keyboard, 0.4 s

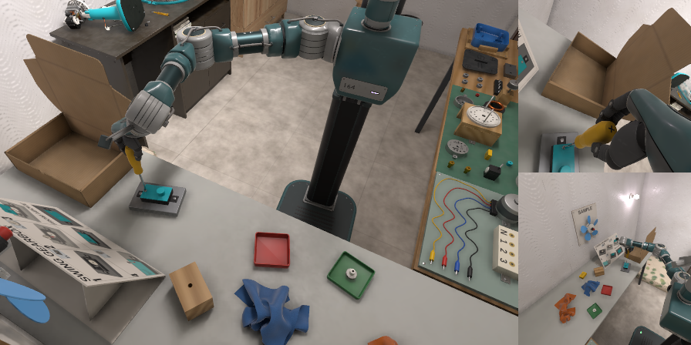R -305 650 608, -1 100 4, -78 -3 63, 19, tips 15 27 124, 24 63 125, 6 60 125, -10 43 55, -22 41 50. Base. Camera 1645, 4 76 65, 100 -5 0

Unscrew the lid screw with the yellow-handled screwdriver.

> a3 f5 w1 q34 x15
